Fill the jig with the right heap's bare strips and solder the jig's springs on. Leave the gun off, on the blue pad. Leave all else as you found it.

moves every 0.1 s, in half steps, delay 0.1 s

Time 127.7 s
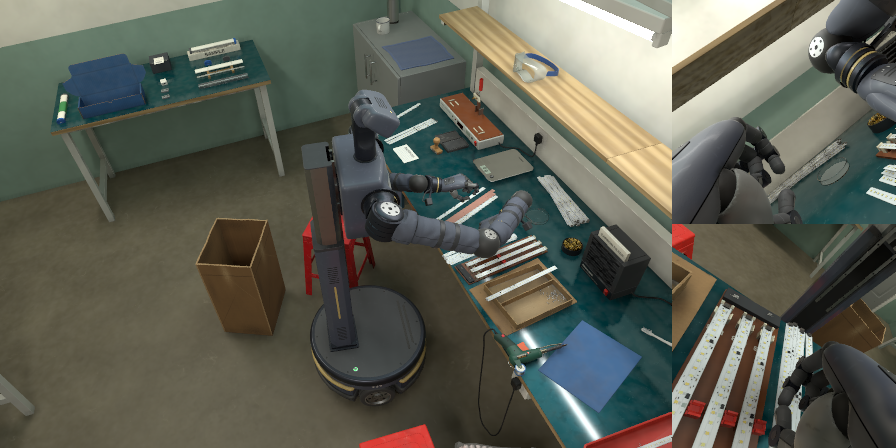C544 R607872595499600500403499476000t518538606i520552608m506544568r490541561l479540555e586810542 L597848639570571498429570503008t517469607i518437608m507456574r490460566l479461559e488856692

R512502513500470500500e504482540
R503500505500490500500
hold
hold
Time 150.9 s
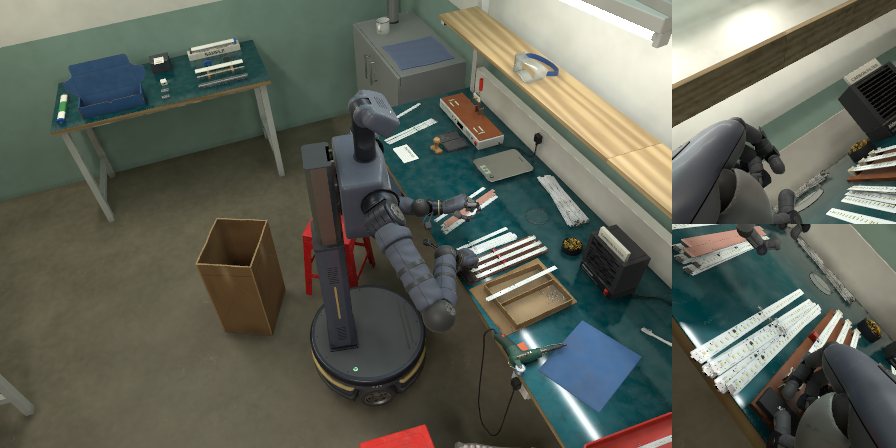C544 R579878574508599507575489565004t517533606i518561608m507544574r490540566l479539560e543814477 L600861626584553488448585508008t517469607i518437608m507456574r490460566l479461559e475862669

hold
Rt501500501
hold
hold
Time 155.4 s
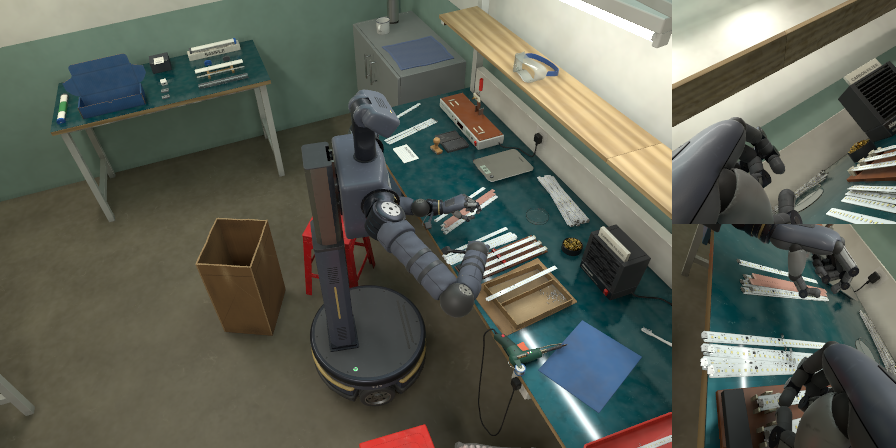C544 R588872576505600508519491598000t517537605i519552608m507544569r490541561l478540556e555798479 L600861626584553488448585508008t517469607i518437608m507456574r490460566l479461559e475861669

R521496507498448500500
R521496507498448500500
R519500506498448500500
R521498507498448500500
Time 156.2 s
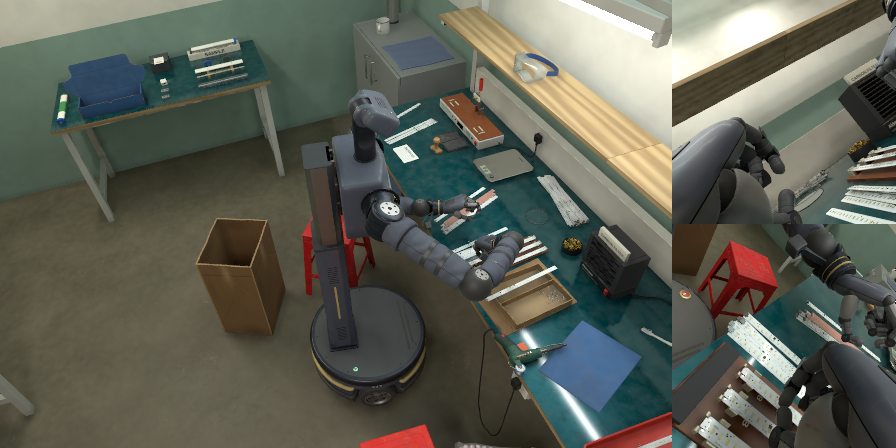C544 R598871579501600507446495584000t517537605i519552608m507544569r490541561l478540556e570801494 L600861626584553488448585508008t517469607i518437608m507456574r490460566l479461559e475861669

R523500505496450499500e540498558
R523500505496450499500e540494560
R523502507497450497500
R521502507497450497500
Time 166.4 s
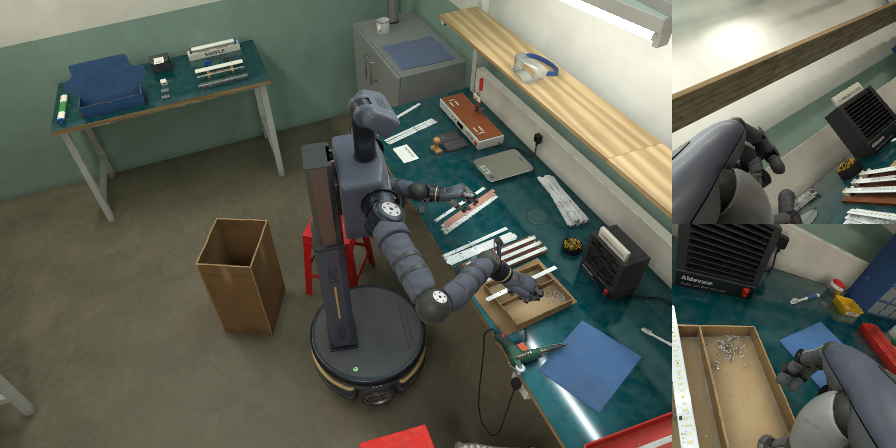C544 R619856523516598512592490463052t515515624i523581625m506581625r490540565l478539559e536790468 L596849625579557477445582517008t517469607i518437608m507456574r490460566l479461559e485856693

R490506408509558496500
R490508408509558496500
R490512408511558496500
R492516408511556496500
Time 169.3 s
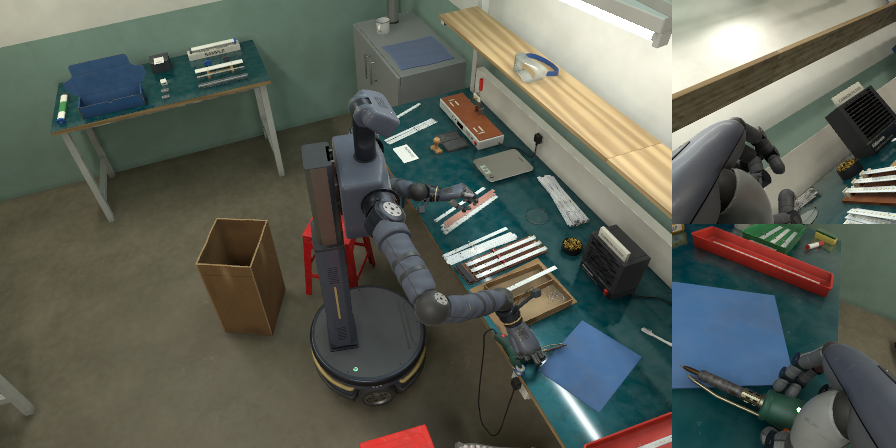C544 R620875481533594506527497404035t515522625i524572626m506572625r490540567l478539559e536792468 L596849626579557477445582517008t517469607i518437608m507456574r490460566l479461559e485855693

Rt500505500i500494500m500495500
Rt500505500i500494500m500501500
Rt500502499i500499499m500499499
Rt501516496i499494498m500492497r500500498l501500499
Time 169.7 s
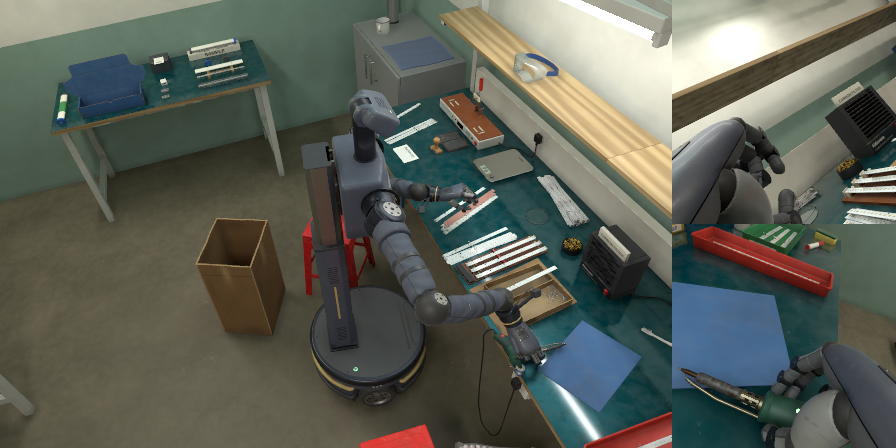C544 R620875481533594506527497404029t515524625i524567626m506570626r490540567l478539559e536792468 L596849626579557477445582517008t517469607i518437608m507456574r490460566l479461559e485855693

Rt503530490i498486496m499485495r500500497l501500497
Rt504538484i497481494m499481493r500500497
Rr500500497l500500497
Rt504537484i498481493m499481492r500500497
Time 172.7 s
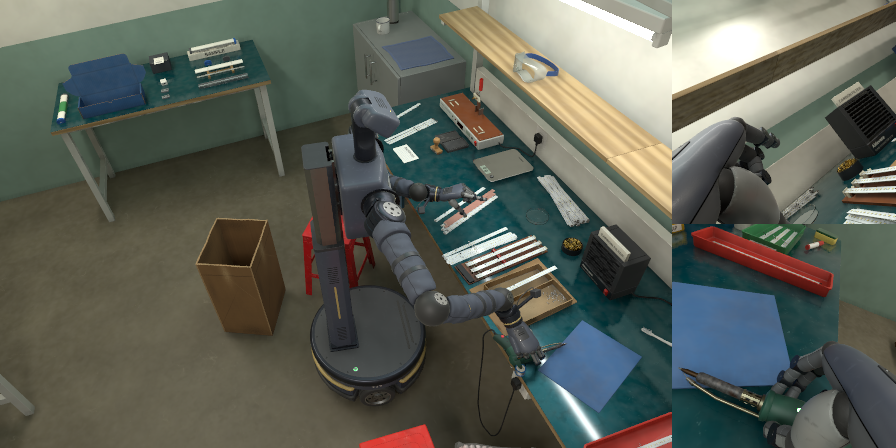C544 R620875481533594507527497404025t515527624i524566625m505569625r490542556l478542551e536792468 L596849625579557477445582517072t515512623i515394624m507456574r490460566l479461559e489853698

Le550466544
Le551466540
L500500500e551464536
Le552464534
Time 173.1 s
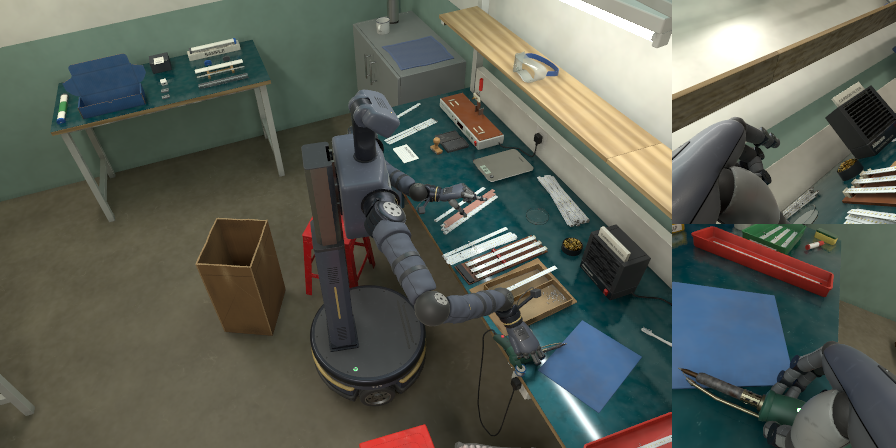C544 R620875481533594507527497404025t515527624i524566625m505569625r490542556l478542551e536792468 L596849625579557477445582516072t515512623i515394624m507456574r490460566l479461559e499846708

Le553462530
Le552462526
Le553462522
R500490502 L496498489491498504500t500493502i500507502e542480505
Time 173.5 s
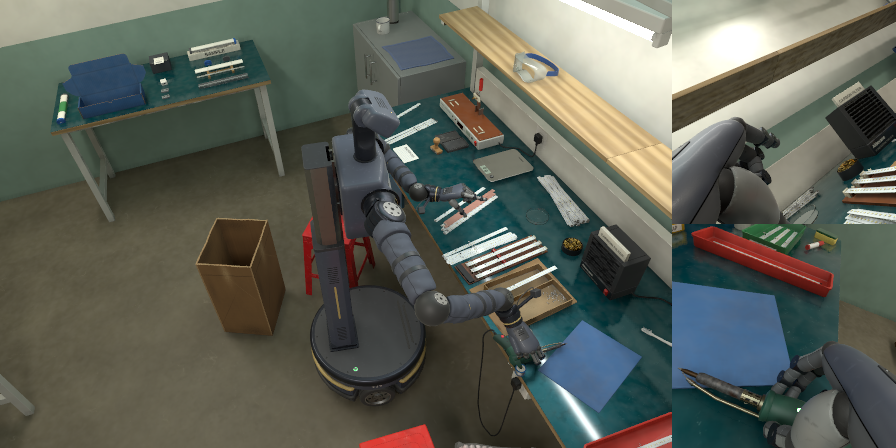C544 R620875481533594507527497404025t515527624i524566625m505569625r490542556l478542551e536792468 L596849625579557477445582516072t515512623i515394624m507456574r490460566l479461559e511838715

R500472502 L489492465469494512500t500497501i500504501e524516475
R499456506 L482486443451492516500t500482504i500518504m500500498r500500498l500500499e508546446
R495450511502500500500 L479484436445490519500t500495500i500505500m499500500r501500500l500500501e498558434
R494450527505500507500 L479484438445490519500t500499499m500500501r500500501l500500501e496558427
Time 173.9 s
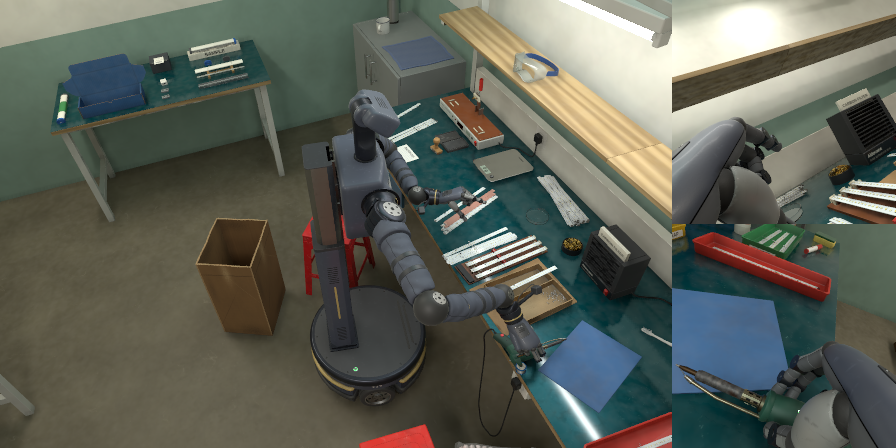C544 R620870482533594506527497404025t515527624i524566625m505569625r490542556l478542551e535790467 L594847618576557468439580498061t515505625i515403626m507456574r490460566l479461559e516841710

R492450545512500519500 L481486438445490519500t500504498m500500501r500500501e490556424
R489454561518498529500 L483488445445490517500t500498500i500503500e486550425
R486460571520498531500 L488492461445490517500t500499500i500499500e479540438
R485464577520498531500 L490494473445490517500i500499500e477532448
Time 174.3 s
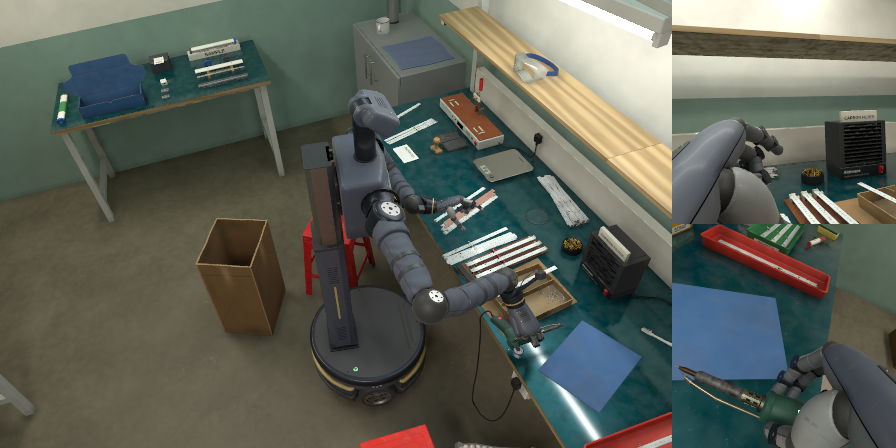C544 R618860491522596514526508404025t514527624i524565625m505569625r490542556l478542551e535788467 L590844604572549451431562462056t515502625i515406625m506456574r490460566l478461560e515852694

R487466579520498531500 L491496476447490519500e474526449
R487468579517500533500 L493498476447490519500e472524449
R487472579517500533500 L491498474445490517500e470522448
R484476581520498531500 L490498473445490517500e471522446
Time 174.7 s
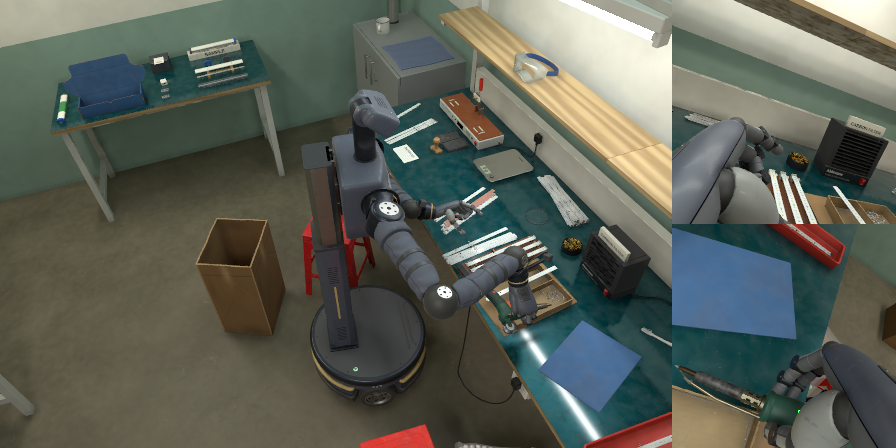C544 R614852508500596528523527406025t514527624i524565625m505569625r490542556l478542551e544788471 L588842598570536439429531437056t515502625i515405626m506456574r490460566l478461560e509859683

R484478581520498531500 L490496473447490519500e471518446
R484482581520500531500 L490496473447490519500e469516446
R486486581520500531500 L491496474445490517500e467512446
R485492579519498533500 L491498474445490517500e467510446
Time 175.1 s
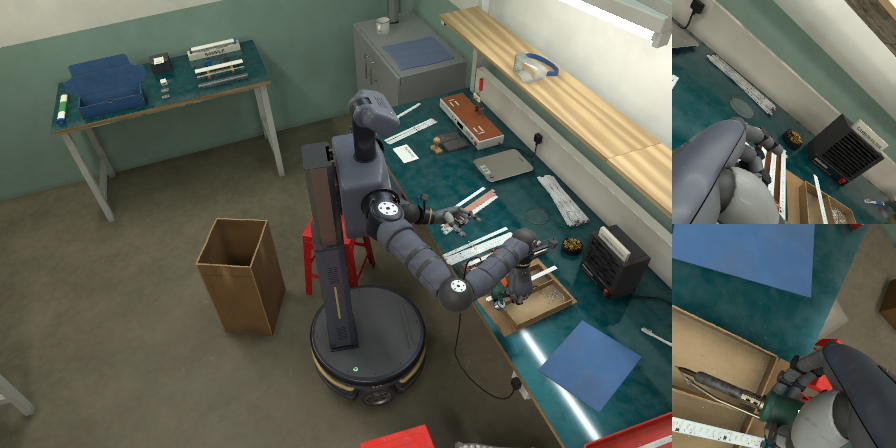C544 R609848526479589541516544412025t514527624i524565625m505569625r490542556l478542551e554789477 L586841592572518433433493426056t515502625i515405626m506456574r490460566l478461560e503863671

R485496579521498533500 L490496473445490517500e469508446
R482500580522500531500 L490496471445490519500e469506446
R482504580520500531500 L490496471447490519500e467502446
R484506581520498531500 L491498476458492515500e473500457
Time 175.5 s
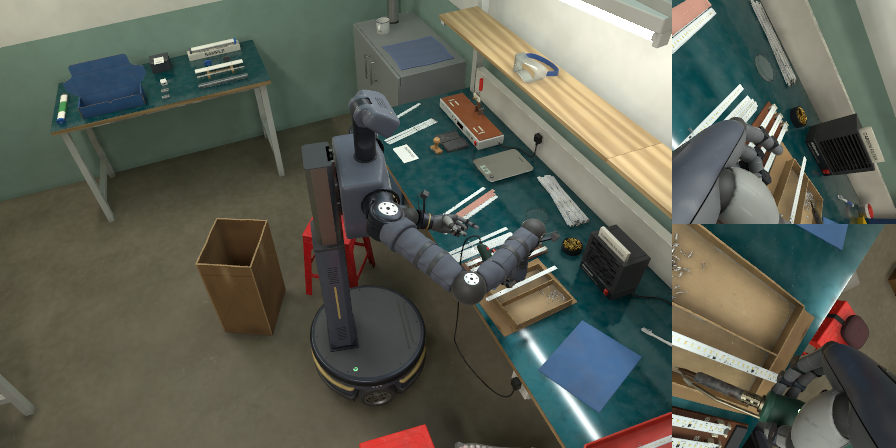C544 R605846544459574553504560420025t514527624i524565625m505569625r490542556l478542551e564792485 L584840586576500435442455433056t515502625i515405626m506456574r490460566l478461560e496864659

R484508582520498531500 L494500489478496507500
R482510582519500533500
R482510582519500533500
R484516572518498529500
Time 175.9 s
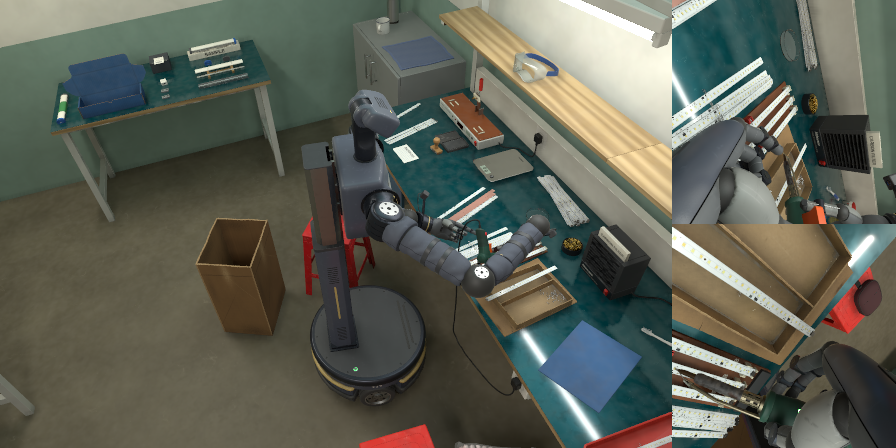C544 R601847562443554562489570429025t514527624i524565625m506569625r490542556l478542551e572798495 L583839583579492439448438441056t515502625i515405626m506456574r490460566l478461560e492864653

R488526553514500520500 L500498500
R493526531508500512500
R497514512
hold
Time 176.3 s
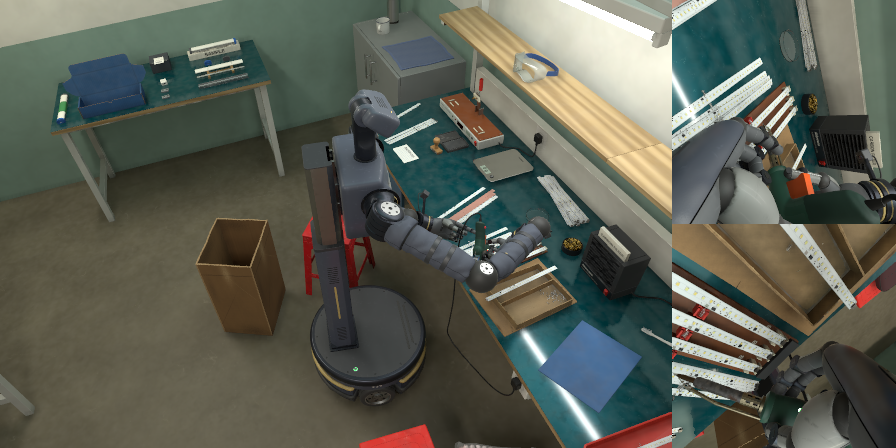C544 R598852574435538566478574436025t513527624i524565625m506569625r490542556l478542551e576804504 L583839583578492438448438441056t515502625i515405626m506456574r490460566l478461560e492864653

hold
hold
hold
Rt508537484i497482494m500480492r500501499 Lt499500499
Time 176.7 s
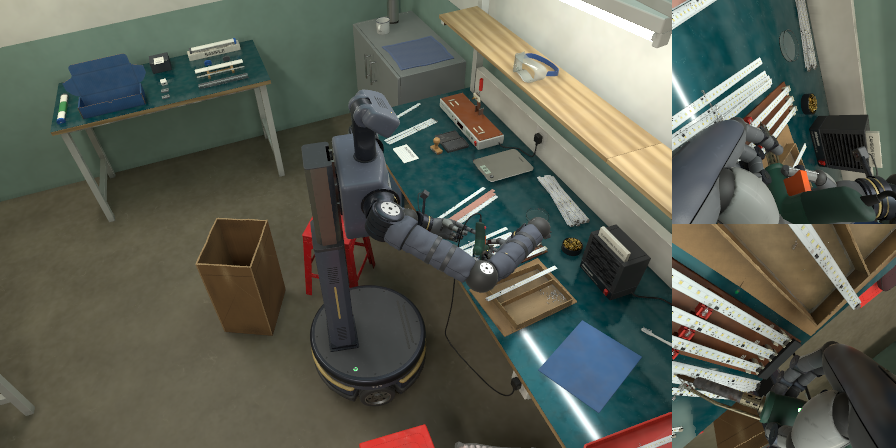C544 R598852574435538566478574436025t513527624i524565625m506569625r490542556l478542551e576804504 L583839583578492438448439441056t515502625i515405626m506456574r490460566l478461560e492864653

hold
hold
Lt500501500
hold
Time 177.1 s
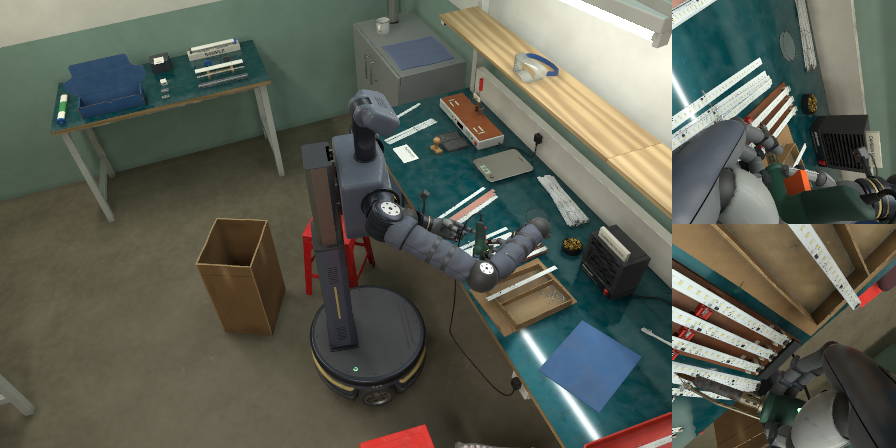C544 R598852574435538566478574436025t514527624i524566625m507569625r490543556l478542550e576804504 L583839583578492438448439441055t515501624i515405626m506456574r490460566l478461560e492864653

Lt500501500
hold
hold
hold
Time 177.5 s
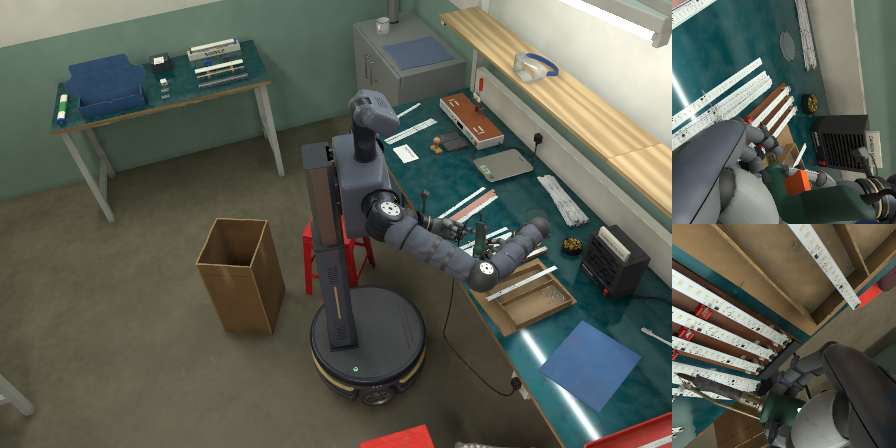C544 R598852574435538566478574436025t514527624i524566625m507569625r490543556l478542550e576804504 L583839583578492438448439441056t515502624i515405626m506456574r490460566l478461560e492864653

hold
hold
Lt500501501
hold
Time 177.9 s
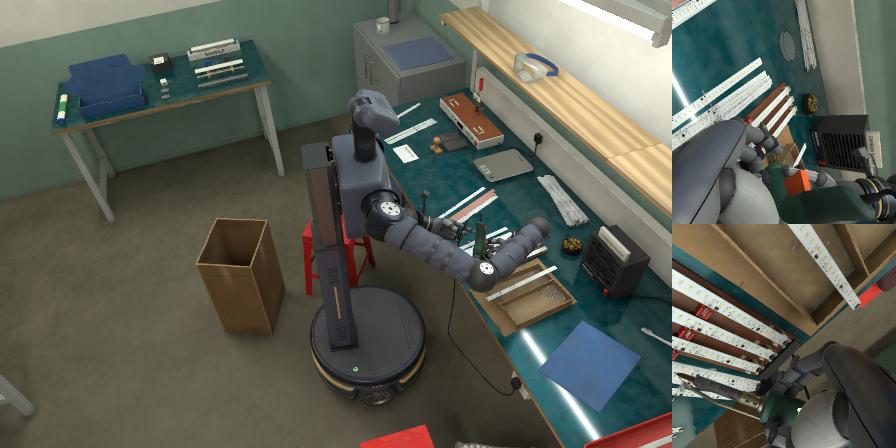C544 R598852574435538566478574436025t514527624i524566625m507569625r490543556l478542550e576804504 L583839583578492438448439441056t515502624i515405626m506456574r490460566l478461560e492864653

hold
Rt508537483m498479491 Lt499500500
hold
hold
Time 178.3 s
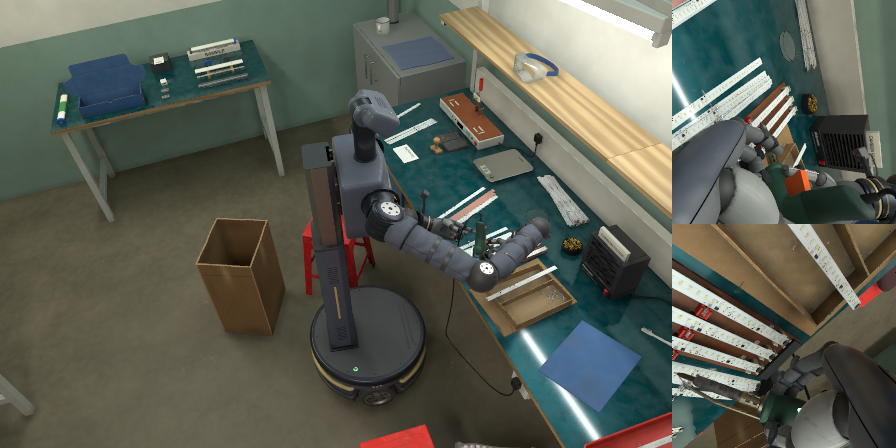C544 R598852574435538566478574436025t514527624i524566625m507569625r490543556l478542550e576804504 L583839583578492438448439441057t515502625i515405626m506456574r490460566l478461560e492864653

hold
Lt499500499
hold
hold
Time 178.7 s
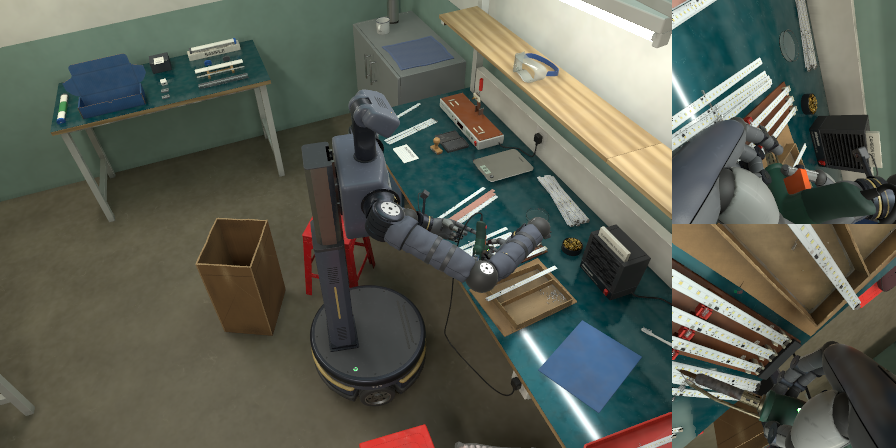C544 R598852574435538566478574436025t515528624i523566625m505569625r490543556l478542550e576804504 L583839583578492438448439441056t515502625i515405626m506456574r490460566l478461560e492864653

R500498500500502502500
hold
R498500502 L500500502500502500500
R492500507498512502500 L499504516500514500500t499501500
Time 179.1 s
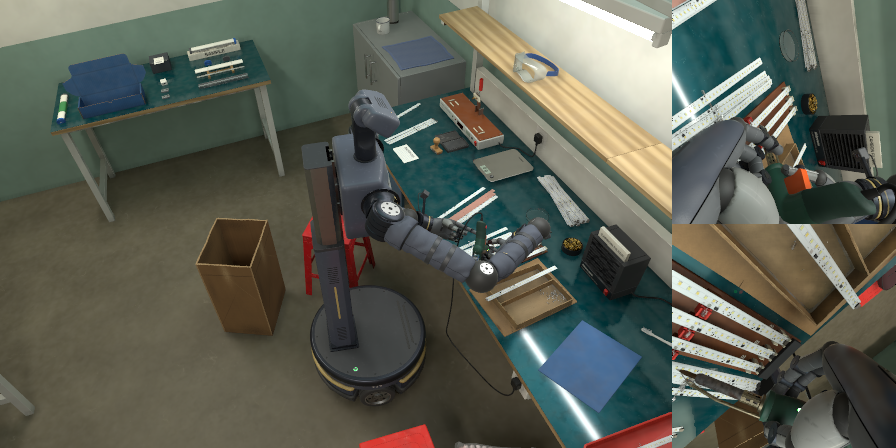C544 R598852574435537566478574437025t515528624i523566625m505569625r490543556l478542550e576804504 L583839583578492438448439441056t515501624i515405626m506456574r490460566l478461560e492864653

R485500511496526501500 L495506534500526500500
R482502515494534499500 L495506542500534498500e508492602
R480502514494534499500 L495504540500534498500t499499500e505486597
R481502512496534499500 L504502519500528500500i500501500e512488564
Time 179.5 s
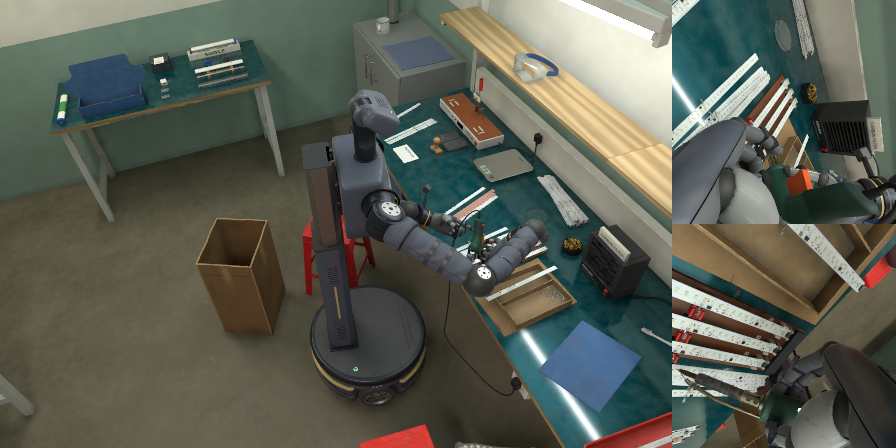C544 R596853577447540575468573439025t515528624i523566625m505569625r490543556l478542550e573805499 L582840588567492426439439451056t515502624i515405626m506456574r490460566l478461560e493864668

R483502513496534501500 L513498497500518500500e520494523
R490500506498522502500 L519498480500510500500e516504485
R498498502 L521496470e514508464
L521496470e519506461
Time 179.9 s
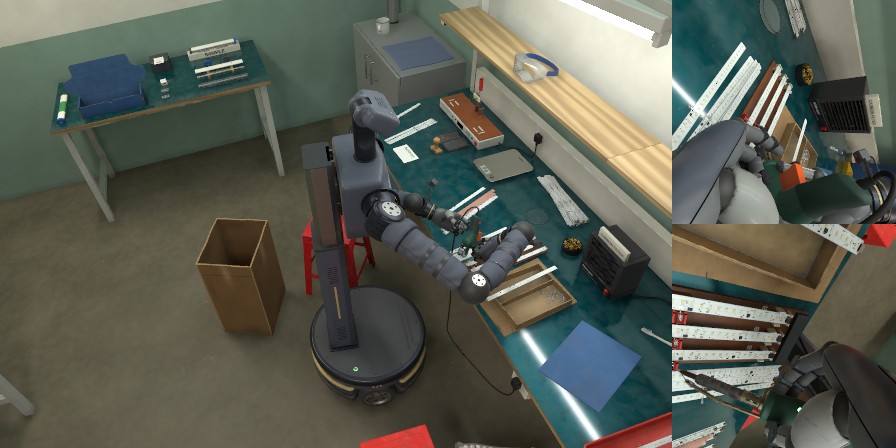C544 R593853579465542583456571445025t515528624i523566625m505569625r490543556l478542550e569805494 L584840588555492417432438461054t515500624i515406626m506456574r490460566l478461560e496863675

L519498471e519504467
L511498480
L504498493
hold
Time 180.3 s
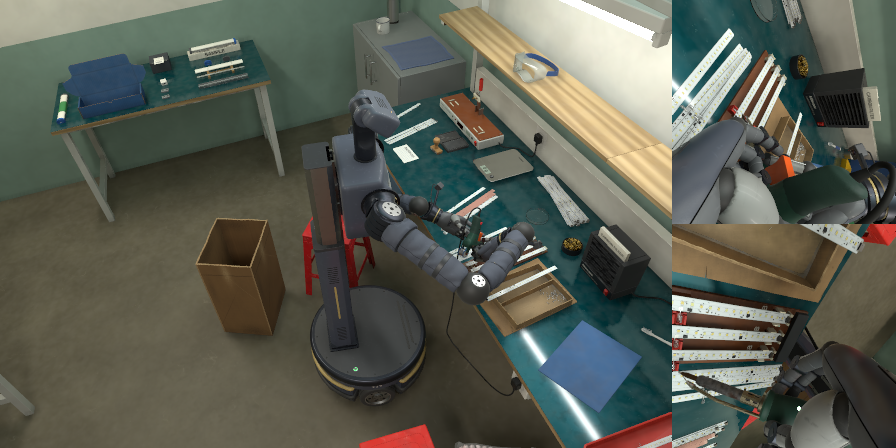C544 R593853579465542584456571446025t515528624i523566625m505569625r490543556l478542550e569805494 L588839582555492417432438461054t515500624i515406626m506456574r490460566l478461560e500864668

hold
hold
Rt507536485i497480493
Lt499501500
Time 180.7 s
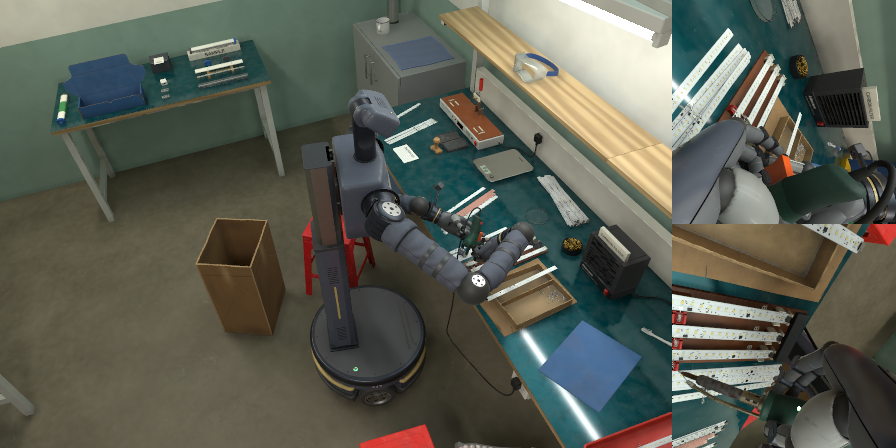C544 R593853579464542584456571446025t515528624i523566625m505569625r490543556l478542550e569805494 L588839582555492417432438461054t515500624i515406626m506456574r490460566l478461560e500864668

hold
Lt500495500i500504500
Lt500488500i500511500
Lt500488500i500511500
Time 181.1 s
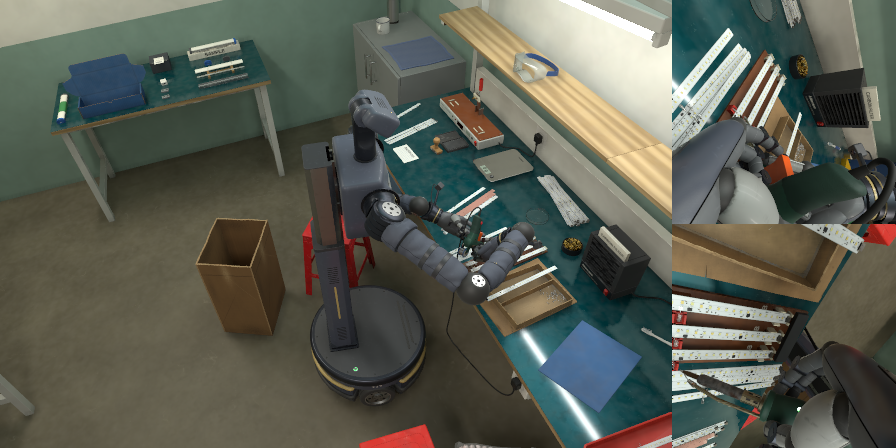C544 R593853579464542584456571446025t515528624i522567625m505569625r490543556l478542550e569805494 L588839582555492417432438461053t515500624i515407626m506456574r490460566l478461560e500864668

Lt500489500i500505500
Lt500490500i500497500
Rt505536484i499480493 Lt500496500i500506500l500500499
Lt500489499i501516500m500500497r500500497l500500497
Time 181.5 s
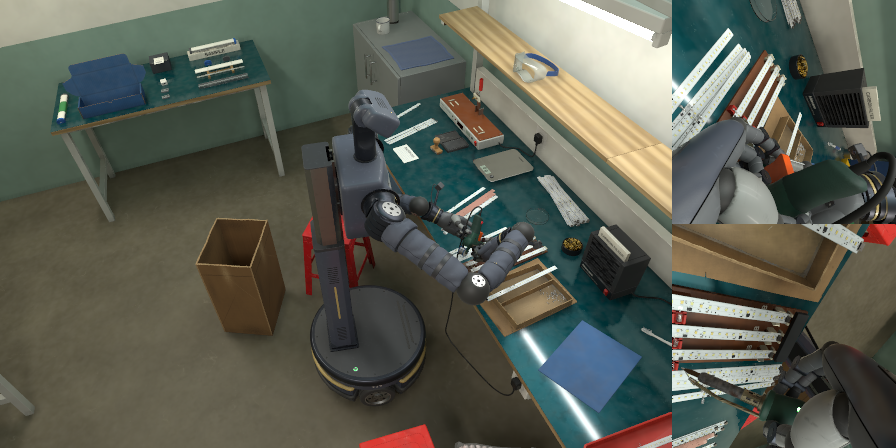C544 R593853579464542584456571446025t516528624i522567625m505569625r490543556l478542550e569805494 L588839582555492417432438461039t516488625i515411625m506456574r490460566l478461560e500864668

Lt500482497i502525498l501500497
Lt501480497i502524498m500500497r500500497
Lt501479497i502523497m500500497r500500497l501499498
L500500500t501478496i501522496m500500497l501499498
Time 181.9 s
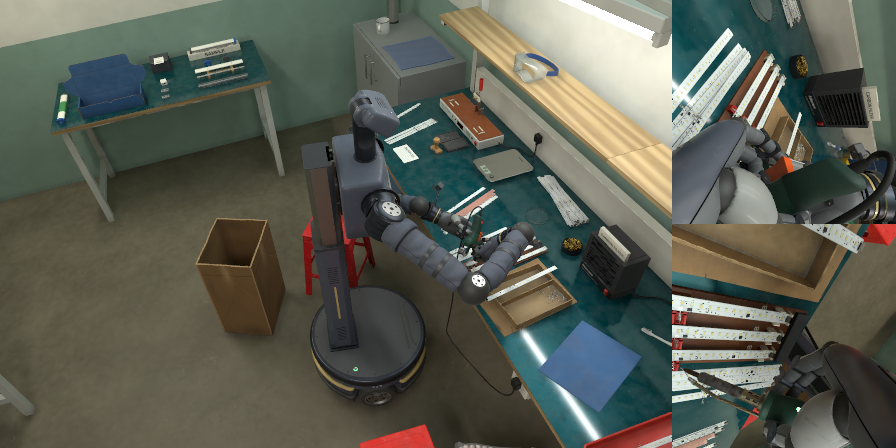C544 R593853579464542584456571446025t516528624i523566625m505569625r490543556l478542550e569805494 L588839582555492417432438461034t516486624i516418626m506456571r490460563l479461557e500864668

Li501522496m500500497r500500497l500500498
Lt501477496i502522496m500500497r500500497l500500498
hold
Lt501477496i502523496m500500497r500499497l500499498
hold
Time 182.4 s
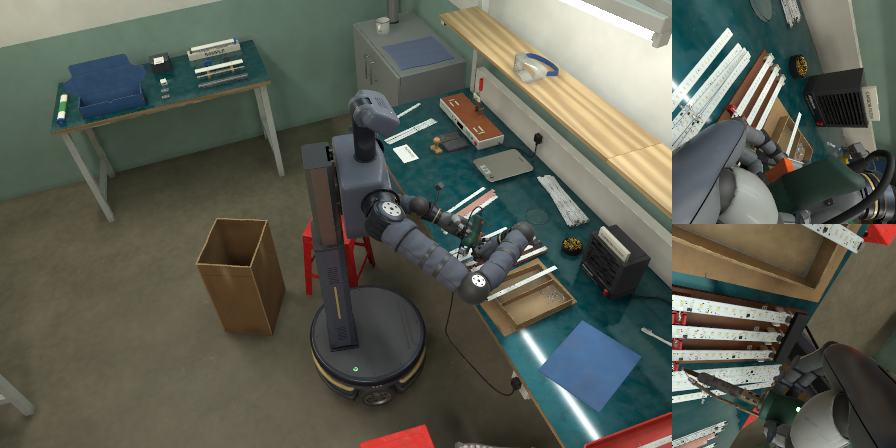C544 R593853579464542584456571445025t516528624i523566625m505568625r490543556l478542550e569805494 L588839582555492417432438461032t516485625i516420625m506456567r490460559l479460554e500864668

R504502501t503536485 L505504503t501476495m500500497l500499498
R509506504 L511508505
R509506504498500500500 L509508504m500499499r499499499l500499499
hold
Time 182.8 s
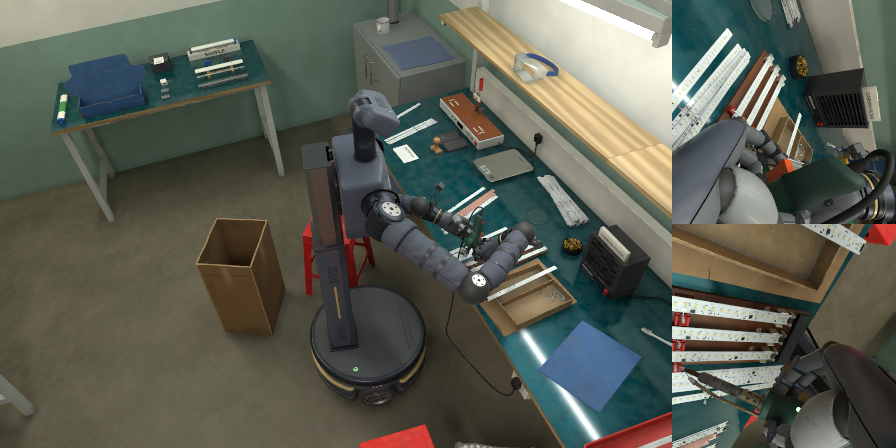C544 R594854580464542584456571445025t516528624i523567625m505568625r490543556l478542550e569806495 L589840583555492417431439461032t515485625i515421625m506456563r490459557l478459552e501863668

L500500500
Lr500498499
hold
hold
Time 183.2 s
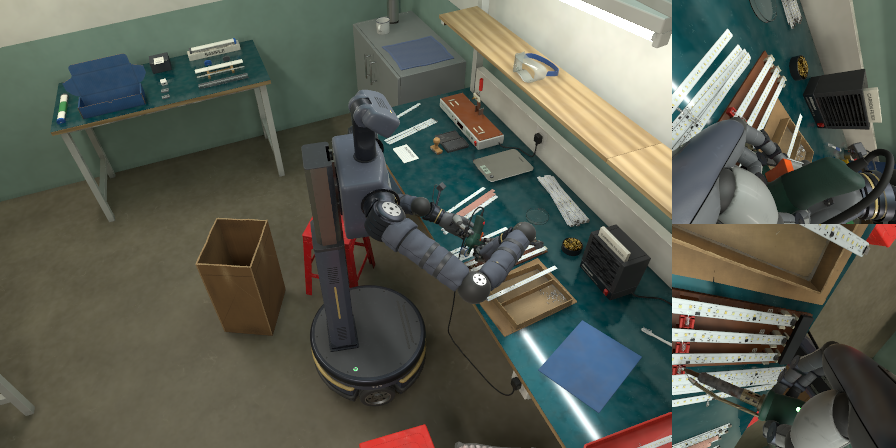C544 R595854580464543583456571445025t516527624i523566625m505568625r490543556l478542550e570806495 L589840583555492417432438461032t516485624i515421625m506455563r490458556l478458551e501863668

R500500498 L502502500
R502502498 L502504498
R502504498 L502506498
R500506500t502536485 L500508500
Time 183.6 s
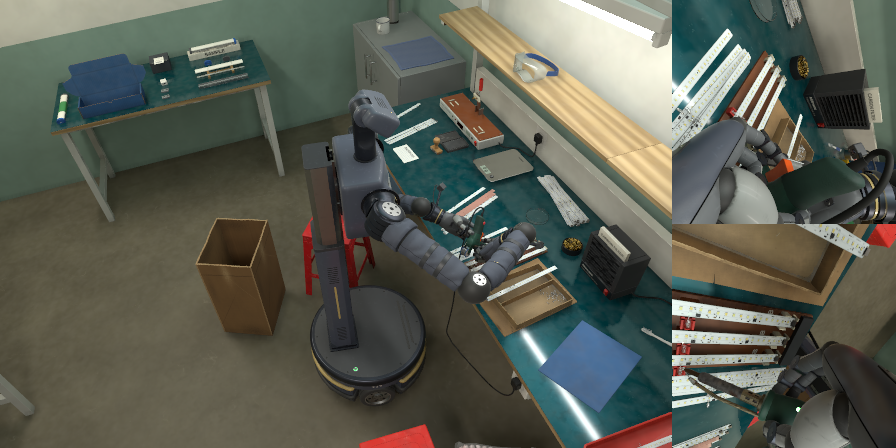C544 R595855580465543583456571445025t516527624i523566625m505568625r490543556l478542550e570806495 L590841583555492417432438461032t515485624i515421625m506455563r490457556l478458551e501863668

R498506500 L500508500
R498504500 L500506500
R500502500 L500504500
hold
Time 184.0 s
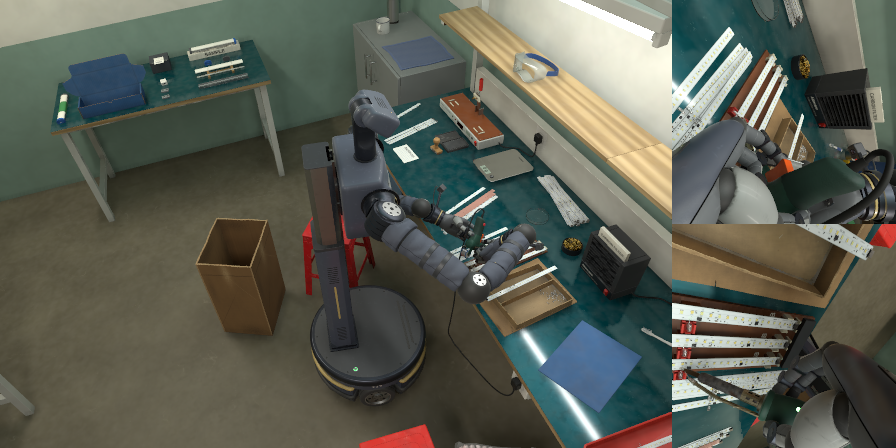C544 R595856580465543583456571445025t516527624i523566625m505568625r490543556l478542550e570806495 L590842583555492417432438461032t515485624i515421625m506455563r490457556l478458551e500863668

hold
hold
hold
hold
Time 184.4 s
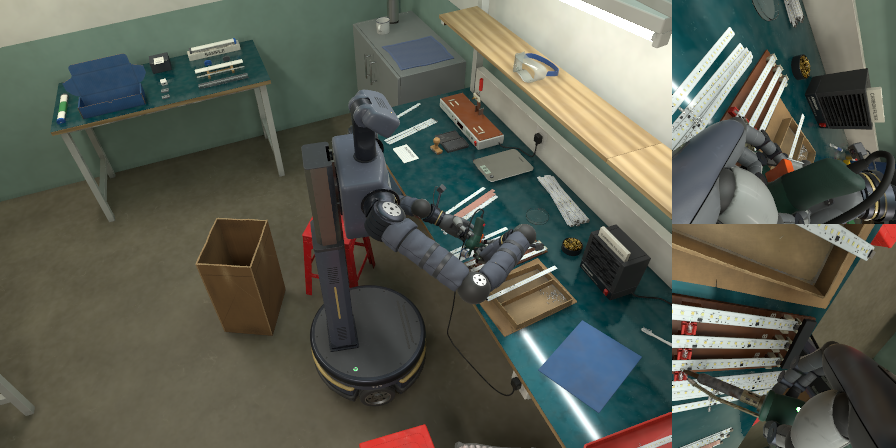C544 R595856580465543583456571445025t515527624i523566625m505568625r490543556l478542550e570807496 L590843583555492417432439461033t515486624i515421625m506455563r490457556l478458551e500863668

hold
hold
Rt501536485
hold
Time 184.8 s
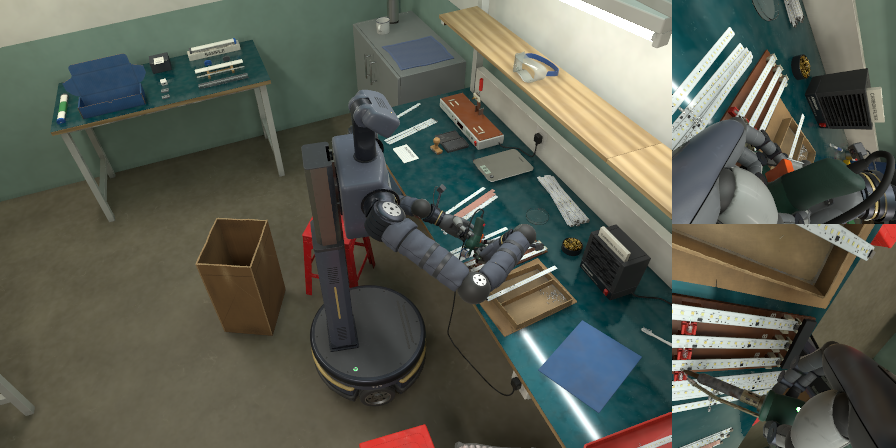C544 R595856580465543583456571445025t515527624i523566625m505568625r490543556l478542550e570807496 L590843583555492417432439461033t515486624i515421625m506455563r490457556l478458551e500863668

hold
hold
hold
hold
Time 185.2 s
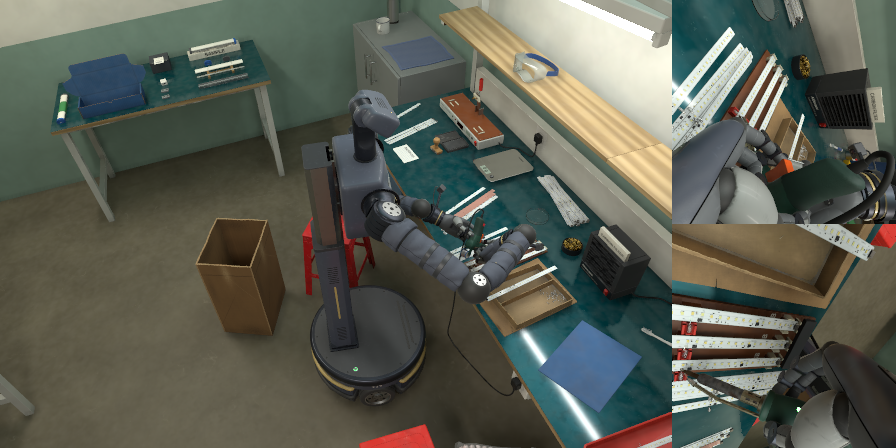C544 R595856580465543583456571445025t515527624i523566625m505568625r490543556l478542550e570807496 L590843583555492417432439461033t515486624i515421625m506455563r490457556l478458551e500863668

hold
hold
hold
hold
hold
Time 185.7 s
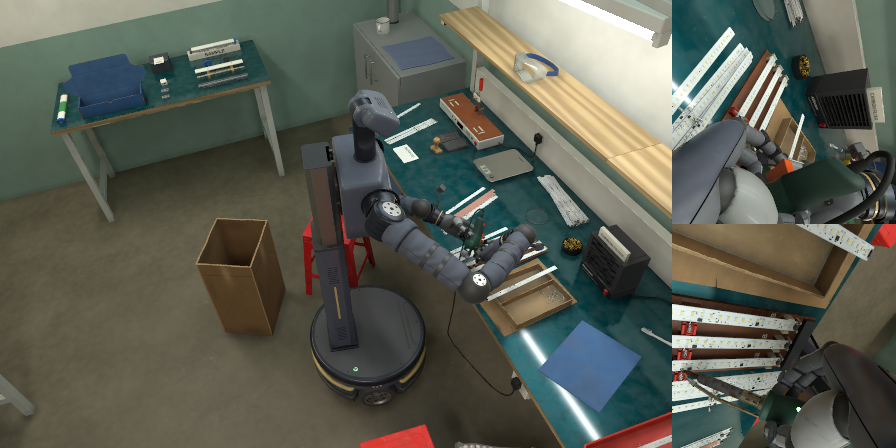C544 R595856580465543583456571445025t515527624i523566625m505569625r490543556l478542550e570807496 L590843583555492417432439461033t515486624i515421625m506455563r490457556l478458551e500863668

hold
hold
hold
hold
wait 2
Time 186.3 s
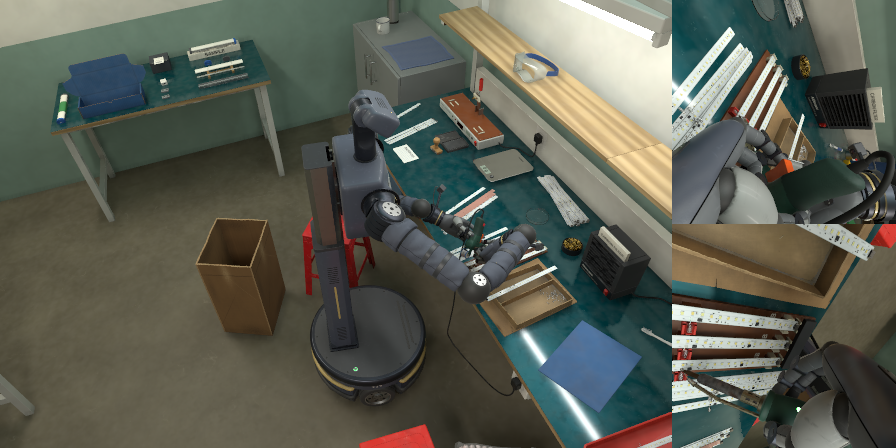C544 R595856580465543583456571445025t515527624i523566625m505569625r490543556l478542550e570807496 L590843583555492417432439461033t515486624i515421625m506455563r490457556l478458551e500863668

hold
hold
R498492500 L500496500
R498488500 L500490500
